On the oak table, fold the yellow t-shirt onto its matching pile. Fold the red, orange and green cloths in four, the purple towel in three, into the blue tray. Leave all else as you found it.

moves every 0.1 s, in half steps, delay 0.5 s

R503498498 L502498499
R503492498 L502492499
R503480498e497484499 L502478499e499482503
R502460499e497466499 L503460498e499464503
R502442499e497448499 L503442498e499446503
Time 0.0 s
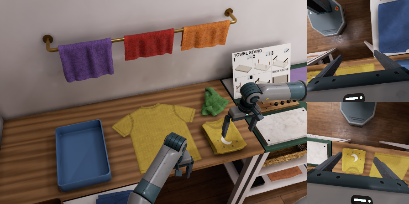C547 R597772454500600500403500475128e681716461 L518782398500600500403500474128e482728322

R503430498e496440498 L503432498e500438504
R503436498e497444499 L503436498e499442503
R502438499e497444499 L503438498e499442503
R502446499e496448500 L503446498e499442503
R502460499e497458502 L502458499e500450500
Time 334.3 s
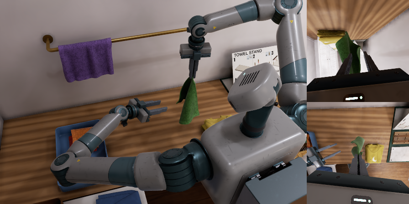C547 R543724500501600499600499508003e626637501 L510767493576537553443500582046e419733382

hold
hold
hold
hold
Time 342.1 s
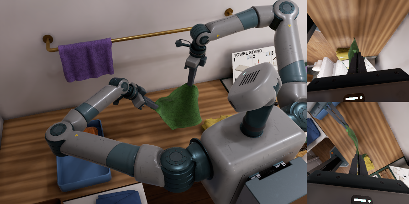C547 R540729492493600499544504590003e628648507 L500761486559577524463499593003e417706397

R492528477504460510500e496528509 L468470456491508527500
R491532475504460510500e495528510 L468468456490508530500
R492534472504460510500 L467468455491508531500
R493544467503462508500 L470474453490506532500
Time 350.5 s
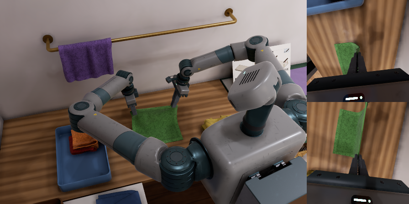C547 R525793516480598495475500597003e618696516 L472793502513599504474500597003e431706423

R517528444517502504500e485516498 L512528455517504504500
R516530447518502505500 L513532456519504504500
R516534450519502504500 L511534458519504504500
R515536453519502504500 L512536459519504504500
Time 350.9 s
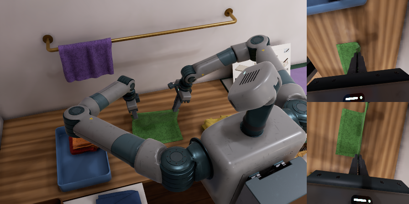C547 R527794510479598500476495597003e620695516 L473794497512599509476495597003e427707417

R513538454519502504500 L512538459519502504500
R513540454519502504500 L510540460519502504500
R513542456521502503500 L510542460519502504500e489534457
R513544456522504505500 L511544462522502505500e491538456
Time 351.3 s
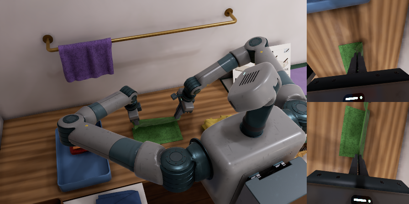C547 R529800500476597510479484596003e619698516 L475799489510598518478484596003e423710410

R512546459524502504500 L511546465524502504500
R511546462525502506500e462568481 L511548465525502506500
R512548466527502505500 L509550466525500506500
R510546468525502506500 L510548468525500506500
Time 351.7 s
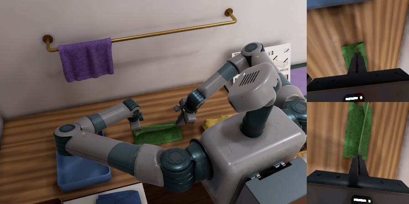C547 R531806493474594521480474594003e617705516 L477806483508596528480474594003e420715402

R508534476 L507534477
R505516485511500502500 L503518486511500502500
hold
L503500498
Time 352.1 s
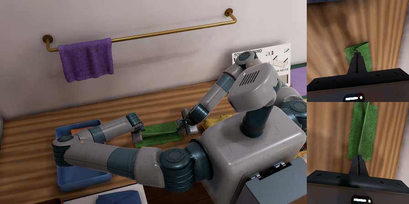C547 R533814487472590532482462591003e612716514 L478813478506592540482462591003e419721395

hold
hold
R500496504500500500523 L499496503500500500523
R501494509 L500492507
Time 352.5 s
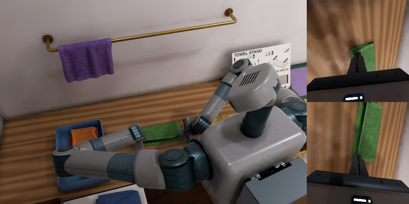C547 R533819483471587541483454587003e608725511 L479819474505588548483454587003e419728388

L501492509
hold
hold
hold
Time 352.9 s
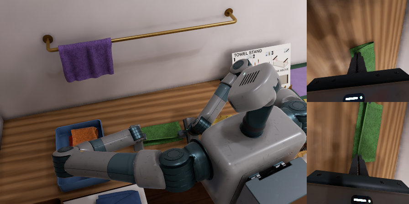C547 R534819483471586541483453587003e607725510 L479819474504588548483453587005e419729387

L502498499
R502498499
hold
hold
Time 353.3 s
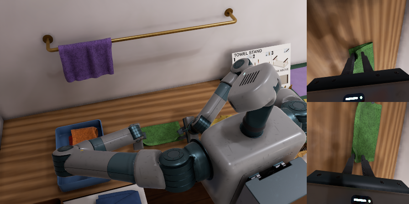C547 R533818484471586541483453587026e608724511 L479818475505588548483453587026e419728388

hold
R505496482 L505496482
R510494468 L510494468
R514488455 L514488455
R515480453e482506495 L515480453
R515472460499500498500 L511472458497496499500
R516466469495500496500 L505468466495490496500
R518460479491500494500 L498464478489480493500
R519456488487500491500 L495462484485474491500
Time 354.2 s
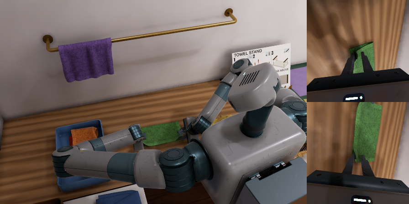C547 R534818483471586541483453587026e607725510 L479818474505588548483453587026e419728387

R520452494485498491500 L492460491482468490500
R521450496485498491500 L490458492481466488500
R521450499485498491500e523436518 L491458494481466488500
R519452497485498491500 L490460492481468488500
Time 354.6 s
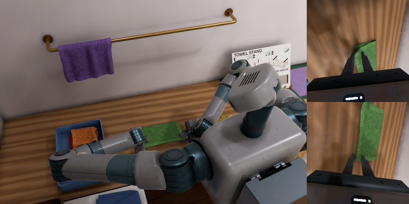C547 R536815476471587541483453587026e605725510 L481815467504588548482454587026e417728383

R515464498489500493500 L494470494487478491500
L497484495492486495500
hold
hold
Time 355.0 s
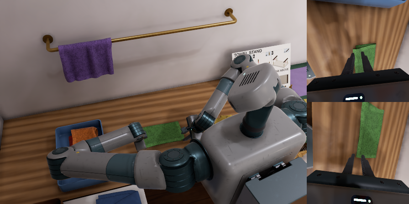C547 R539807475475591534480461590026e608718512 L479809465502592540465463586026e416724384

hold
hold
hold
hold
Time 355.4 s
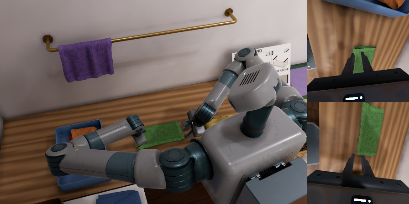C547 R541801475479594527478468592026e610711514 L478804464502594533451472583026e416721385

R503500501
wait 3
L500500504495486496527
L501502509490472492500e506500525
L500504514487462487500e510502531
L501504516486458485500e510504531
L501504516486456485500e511508529
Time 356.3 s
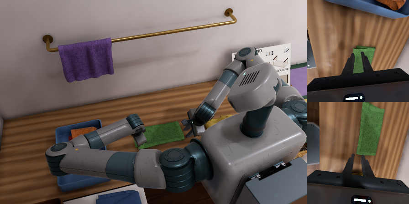C547 R541801475479594527478469592026e610710514 L478804464502595533450473582026e416721386

R502498499 L501504516486454485500e513512527
L501504516486454485500e513510527
L501506516486454485500
L501506516485454488500
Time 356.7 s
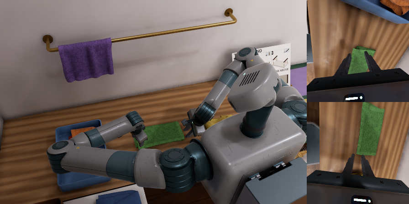C547 R541801475479594527478469592026e610710514 L477804465502596529440478577053e417721388

L501508516485454488500
L502510518486454490500
L502514518487454491500
L500516519487452494500
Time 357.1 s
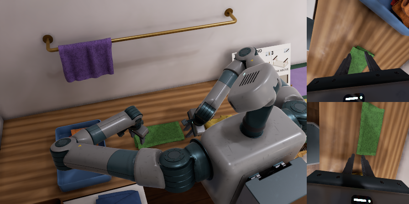C547 R541801475479594527478469592026e610710514 L477805468504598521419491558053e418722392

L502518518487452494500
L501516521487452494500
L500516519487452494500
L500516519487452494500
